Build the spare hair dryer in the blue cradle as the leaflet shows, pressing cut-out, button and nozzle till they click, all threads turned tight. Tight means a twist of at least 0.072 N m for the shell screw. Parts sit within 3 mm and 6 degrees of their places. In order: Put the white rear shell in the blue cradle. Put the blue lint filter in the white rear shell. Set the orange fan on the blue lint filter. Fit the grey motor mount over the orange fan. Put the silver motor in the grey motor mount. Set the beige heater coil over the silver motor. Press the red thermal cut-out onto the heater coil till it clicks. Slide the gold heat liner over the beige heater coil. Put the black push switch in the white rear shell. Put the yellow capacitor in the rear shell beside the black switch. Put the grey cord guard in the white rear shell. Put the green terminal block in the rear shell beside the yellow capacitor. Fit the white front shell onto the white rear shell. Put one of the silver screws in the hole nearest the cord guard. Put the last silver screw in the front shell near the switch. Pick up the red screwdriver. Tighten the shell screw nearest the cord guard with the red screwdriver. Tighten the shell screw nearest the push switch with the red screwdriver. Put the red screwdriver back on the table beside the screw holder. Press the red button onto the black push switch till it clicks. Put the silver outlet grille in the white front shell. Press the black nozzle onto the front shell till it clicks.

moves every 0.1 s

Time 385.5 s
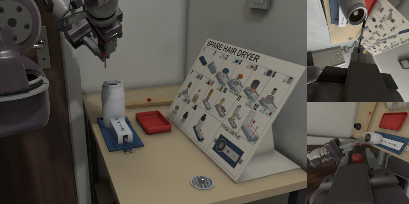C521 R468534452488561578557569455048e449441379 L466548471567566466573451547005e408447469

R507475461501497497500 L496503506516516500500
R509481459500497496500 L495504508521521500500
R512496459497497496500 L495505510523524500500
R515516460491497496500 L494505511523526500500
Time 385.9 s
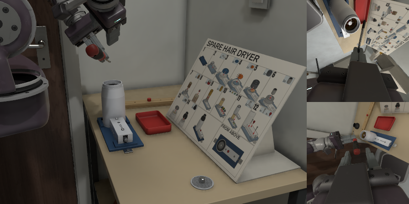C521 R471527434488562577563565457048e442436371 L464551474557576469581443508005e408446468

R518530461484497495500 L494505511522527500500
R519536461476497494500 L495504511521528501500
R519538459470497493500 L494504511519529502500
R519537458469496492500 L494504511518529502500
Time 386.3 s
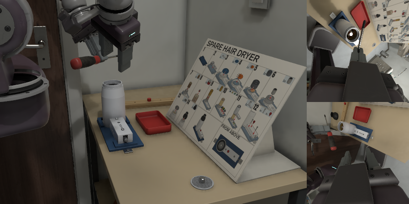C521 R479541417491584553570544443048e448436373 L462553479543586473574450455005e409445468

R519536458469496493500 L494505510517530502500
R520535458469497493500e527506516 L494504511516531503500
R519530464472497494500e524510516 L493504511514531504500e509500504
R514523473478497495500e521510515 L493504511512531504500e509500505
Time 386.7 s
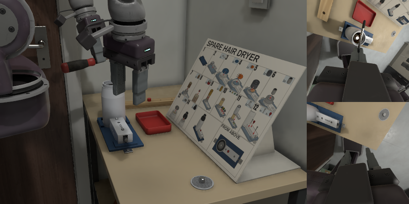C521 R488556400497599513576511436048e459438379 L459555484527594479544468416005e412445469

R509514482486498496500 L493504510511532504500e509502504
L493504510511533504500e509503503
R500501497 L493503510510533505500e509504503
L493503510507533506500e510505504
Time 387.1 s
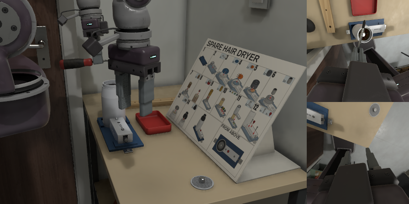C521 R490560395500600501577500436048e463440381 L456557489511598484498484401005e416447470

L493503511506533506500e510506504
L493503511505533506500e510505504
L493503510504533506500e510506504
L494503510502534505500e509506505
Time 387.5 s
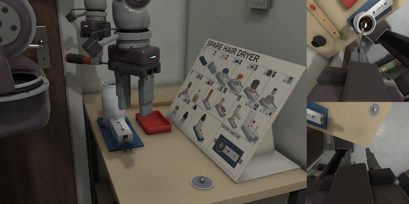C521 R490560395500600501577500436048e463440382 L454559494495599490450488414005e420449472

L494503510500534505500e508507505
L494503510499534505500e508506505
L493505515498533503500e506507509
L491509523497530500500e503508515
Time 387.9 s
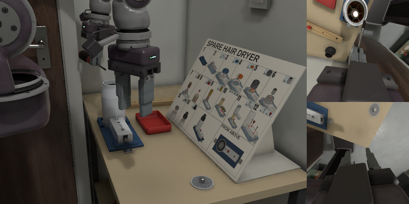C521 R490560395500600501577500436048e463440381 L451561499484599494415483451005e424452475

L488515531497521499500e502512521
L487521538499509499500e502518528
L487529538e503523529
L488537532e507529529
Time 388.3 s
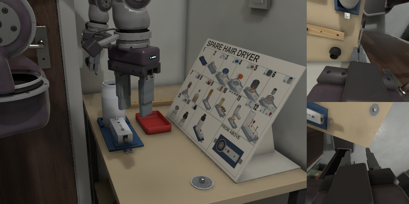C521 R490560395500600501577500436048e463440381 L446571515484598493407482469005e425460487

R499499499 L492544521e510532526
L496549511
L498545504
L499535500
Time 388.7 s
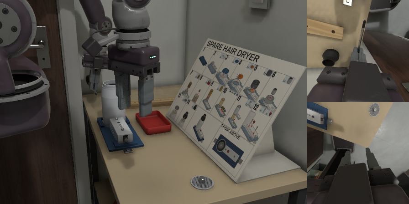C521 R490560395500600501577500436048e463440381 L444589521483598493407482469005e430475497

L499522499
L500509499
hold
hold
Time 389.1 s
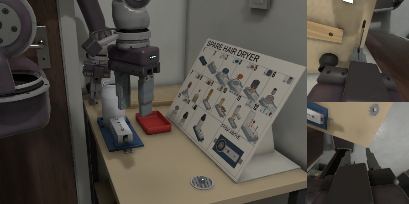C521 R490560395500600501577500436048e463440381 L444597521484599494407483468005e431480498

hold
L500509499
L500519499
L499520500
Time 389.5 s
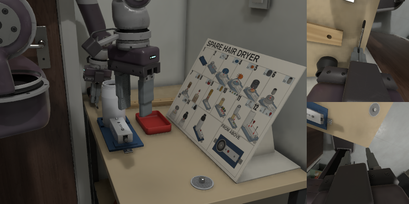C521 R490560395500600501577500436048e463440381 L444603521484598494407483468005e432483499

L499514500
L499507499
hold
hold
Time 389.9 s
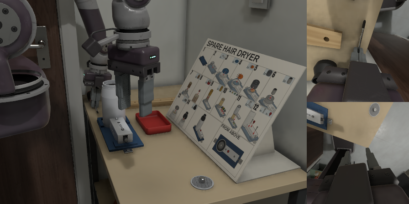C521 R490560395500600501577500436048e463440381 L443606521484599494407483468005e433487500

hold
L500499500500500500513
hold
hold
hold
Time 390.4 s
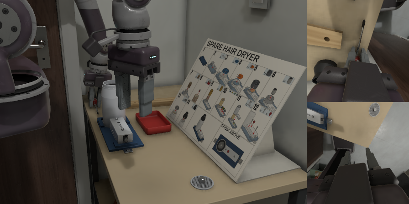C521 R490560395500600500577500436048e463440381 L444606521484599494407483468018e433487500

hold
hold
L499489499
L499478499
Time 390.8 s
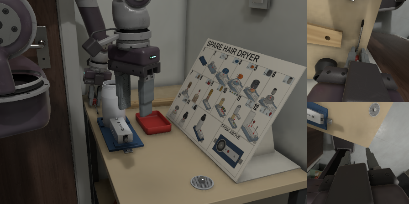C521 R490560396500600500577500436048e463440381 L444603521484599494407483468018e433485500

L500471499
L502467499
L512465500
L524467501500498500500
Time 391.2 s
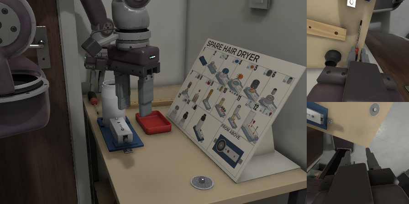C521 R490560395500600500577500436048e463440381 L447589521484599495407483468018e431475496

L530479501500490500500
L531491501500480499500
L527498500501472498500
L523499499501467497500
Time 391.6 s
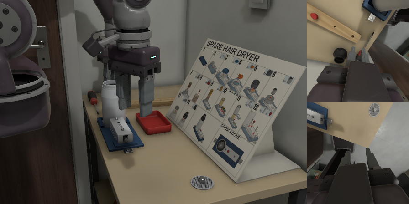C521 R490560395500600500577500436048e463440381 L460585522488599491422485439018e435475494

L522498500501465496500
L522498500501465496500
L521498500501465497500
L518498501501465497500
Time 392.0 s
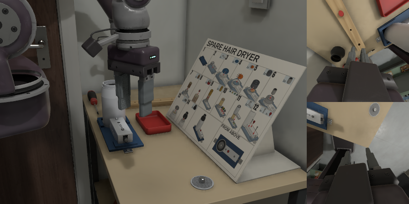C521 R490560395500600501577500436048e463440381 L470584522499599489465489407018e436477494

L516498501501465496500
L515498500501465496500
L514498500501466497500
L514498501501466497500
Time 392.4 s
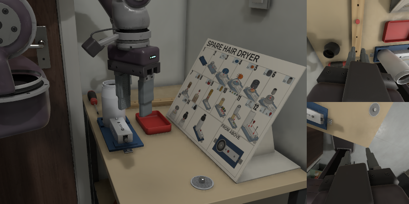C521 R490560395500600501577500436048e463440381 L477584523508599493516491402018e437477493

L514498502502465498500
L514498502503465499504
L513498502503465500500
L513498501503465501500
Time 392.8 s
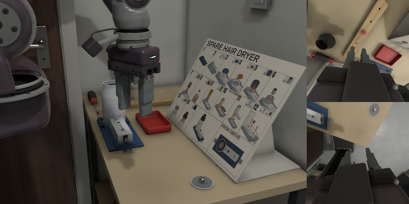C521 R490560395500600501577500436048e463440381 L483583524510599502565495424022e439477491

L512498502503465501500
L512498502503465501503
L514498502503465501500
L514499501504464501500
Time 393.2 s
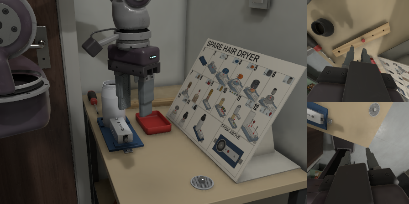C521 R490560395500600501577500436048e463440381 L489583525505599511594499467025e444479488

L514500501504465500500
L514501501503465500504
L511504501503465501500
L507507501503467501500
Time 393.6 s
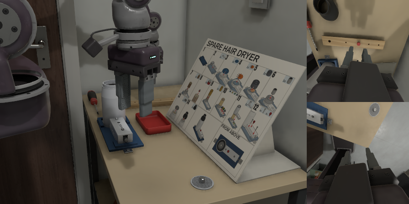C521 R490560395500600501577500436048e463440381 L495585526496599516598501520029e449486486

L503513500502479500500
L500518500501492499500
L499514500501498499500
L499506500
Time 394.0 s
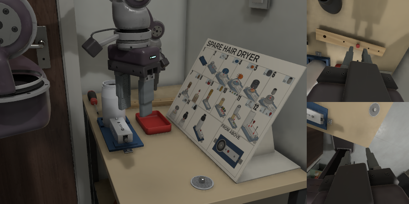C521 R490560395500600501577500436048e463440381 L495591526494598517594500533029e452493486

L499501499500500500500
hold
hold
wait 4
L500510500
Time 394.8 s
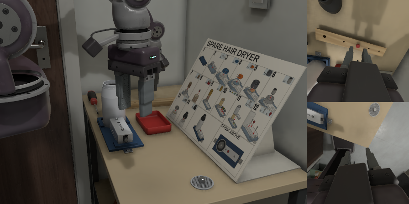C521 R490560395500600501577500436048e463440381 L495592526494598516594501533029e452493486

L500520500
L499523500500500499500
L499519500
L499511499
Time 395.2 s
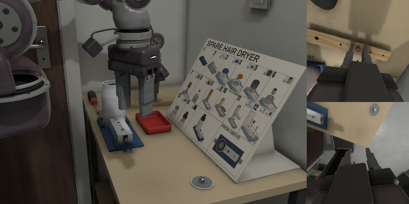C521 R490560395500600501577500436048e463440381 L495601526494599516594500533029e453501487

hold
hold
L499499500500500500471
hold
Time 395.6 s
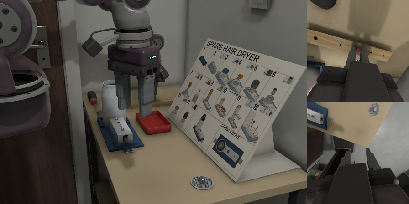C521 R490560395500600501577500436048e463440381 L496601526494598516594500533017e453501487

hold
hold
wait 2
L499488499
L499475498
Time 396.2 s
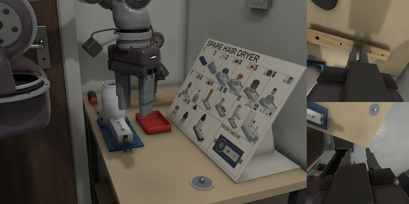C521 R490560395500600500577500436048e463440381 L496598526495598516594500533013e453500487

L498465490
L495463479
L492473464
L491486453
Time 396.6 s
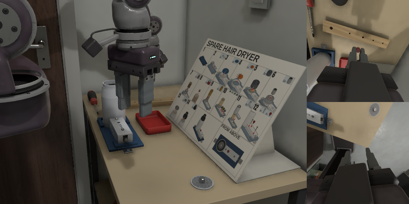C521 R490560395500600500577500436048e463440381 L494585514495598517594499533013e451485481

L490493447
L489495446
R499499500 L489496446
L489496447
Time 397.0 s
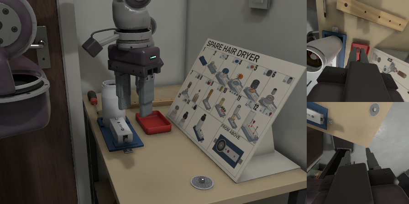C521 R490560395500600500577500436048e463440381 L491584494495598517594499533013e450475468

L487496447
L484496448
L478496452500500501500
L472498458
